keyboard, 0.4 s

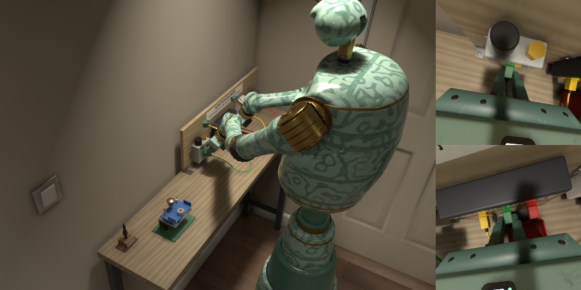R 90 1057 1571, -42 87 26, 51 -1 86, 17. L -12 1056 1394, -41 88 25, 51 -1 86, 17. Base. Camera 1982, 1 59 81, 100 -2 0

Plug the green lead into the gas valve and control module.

R> d1 r1 s1 x17 L> d2 s1 x17
